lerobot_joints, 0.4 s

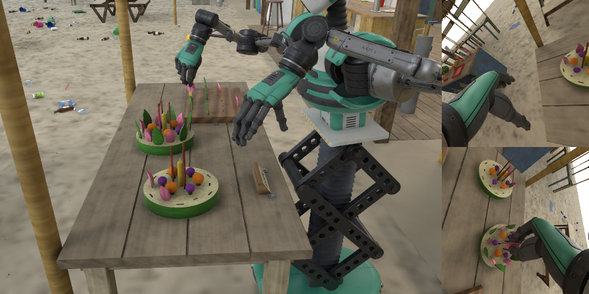R joints 74 56 -50 117 76 -86 -9, 477 -183 219, 12 -29 -95, 54 82 -18, 2, tips 15 37 124, 24 55 126, 6 54 125, -10 41 59, -21 40 53. L joints 83 113 -52 136 86 -79 47, 350 400 281, -1 0 -100, -94 -34 0, 96, tips 15 12 123, 21 -106 124, 4 -106 125, -13 -107 122, -28 -104 102. Torso joints 258. Base. Camera 523 1111 612, -11 -89 -45, -99 12 0
{"right_j1.pos": 73.9, "right_j2.pos": 56.4, "right_j3.pos": -50.4, "right_j4.pos": 117.0, "right_j5.pos": 76.3, "right_j6.pos": -86.2, "right_j7.pos": -9.0, "right_grip.pos": 2, "right_thumb_x.pos": 15.3, "right_thumb_y.pos": 37.4, "right_thumb_z.pos": 124.4, "right_index_x.pos": 23.6, "right_index_y.pos": 54.7, "right_index_z.pos": 125.9, "right_middle_x.pos": 6.5, "right_middle_y.pos": 54.3, "right_middle_z.pos": 125.4, "right_ring_x.pos": -9.9, "right_ring_y.pos": 41.1, "right_ring_z.pos": 59.2, "right_little_x.pos": -21.5, "right_little_y.pos": 40.3, "right_little_z.pos": 53.2, "left_j1.pos": 82.8, "left_j2.pos": 113.3, "left_j3.pos": -51.5, "left_j4.pos": 136.0, "left_j5.pos": 86.0, "left_j6.pos": -78.5, "left_j7.pos": 46.8, "left_grip.pos": 100, "left_thumb_x.pos": 15.1, "left_thumb_y.pos": 12.0, "left_thumb_z.pos": 123.1, "left_index_x.pos": 21.1, "left_index_y.pos": -105.7, "left_index_z.pos": 124.2, "left_middle_x.pos": 4.0, "left_middle_y.pos": -106.2, "left_middle_z.pos": 125.3, "left_ring_x.pos": -12.5, "left_ring_y.pos": -106.9, "left_ring_z.pos": 121.5, "left_little_x.pos": -28.1, "left_little_y.pos": -104.4, "left_little_z.pos": 102.2, "t1.pos": 258.2, "forward.pos": 0.0, "left.pos": 0.0, "turn_left.pos": 0.0}

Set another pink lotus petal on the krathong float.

{"right_j1.pos": 73.7, "right_j2.pos": 56.8, "right_j3.pos": -50.3, "right_j4.pos": 117.1, "right_j5.pos": 76.4, "right_j6.pos": -86.0, "right_j7.pos": -9.2, "right_grip.pos": 0, "right_thumb_x.pos": 16.2, "right_thumb_y.pos": 43.7, "right_thumb_z.pos": 122.5, "right_index_x.pos": 22.8, "right_index_y.pos": 51.1, "right_index_z.pos": 124.7, "right_middle_x.pos": 6.2, "right_middle_y.pos": 52.5, "right_middle_z.pos": 124.1, "right_ring_x.pos": -10.0, "right_ring_y.pos": 40.8, "right_ring_z.pos": 59.9, "right_little_x.pos": -21.2, "right_little_y.pos": 40.3, "right_little_z.pos": 53.1, "left_j1.pos": 82.8, "left_j2.pos": 113.1, "left_j3.pos": -51.2, "left_j4.pos": 136.3, "left_j5.pos": 86.0, "left_j6.pos": -78.9, "left_j7.pos": 47.2, "left_grip.pos": 100, "left_thumb_x.pos": 15.1, "left_thumb_y.pos": 12.0, "left_thumb_z.pos": 123.1, "left_index_x.pos": 21.1, "left_index_y.pos": -105.7, "left_index_z.pos": 124.2, "left_middle_x.pos": 4.0, "left_middle_y.pos": -106.2, "left_middle_z.pos": 125.3, "left_ring_x.pos": -12.5, "left_ring_y.pos": -106.9, "left_ring_z.pos": 121.5, "left_little_x.pos": -28.1, "left_little_y.pos": -104.4, "left_little_z.pos": 102.2, "t1.pos": 258.2, "forward.pos": -5.5, "left.pos": 93.5, "turn_left.pos": 10.2}
